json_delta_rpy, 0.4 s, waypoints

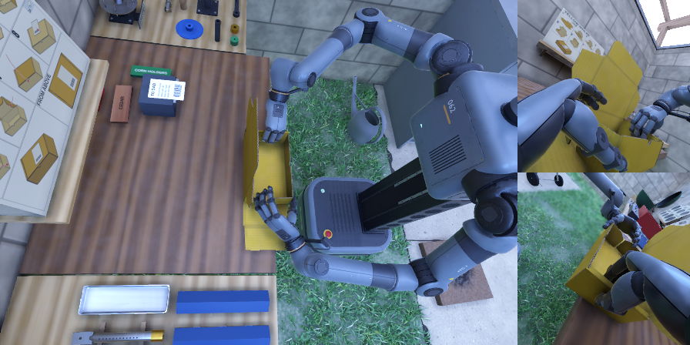R 549 -123 807, 11 5 -99, 2 100 5, 3, tips 16 37 123, 24 56 123, 6 57 124, -14 58 121. L 540 101 832, 2 -99 -13, -87 5 -49, 90, tips 18 16 121, 28 -91 125, 6 -91 125, -17 -100 120. Base. Camera 739 360 1636, -16 -38 -91, -99 2 16

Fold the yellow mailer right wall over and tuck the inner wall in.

{"right": {"position": {"x": 1.7, "y": 2.8, "z": -9.7}, "rotation": {"roll": -0.1, "pitch": 0.6, "yaw": 0.5}, "grip": 0.09, "thumb": {"thumb_x": -0.4, "thumb_y": -3.6, "thumb_z": 0.3}, "index": {"index_x": 0.0, "index_y": 2.2, "index_z": 0.2}, "middle": {"middle_x": 0.0, "middle_y": 3.4, "middle_z": 0.2}, "ring": {"ring_x": 0.0, "ring_y": 3.3, "ring_z": 0.2}}, "left": {"position": {"x": 1.2, "y": 0.3, "z": -9.5}, "rotation": {"roll": -0.2, "pitch": 3.2, "yaw": 0.4}, "thumb": {"thumb_x": -1.0, "thumb_y": 0.0, "thumb_z": 0.0}, "index": {"index_x": 0.0, "index_y": -0.8, "index_z": 0.0}, "middle": {"middle_x": 0.0, "middle_y": -0.2, "middle_z": 0.0}, "ring": {"ring_x": 0.8, "ring_y": 13.9, "ring_z": 1.7}}, "base": {"forward": -0.1, "left": 0.0, "turn_left": 0.0}}
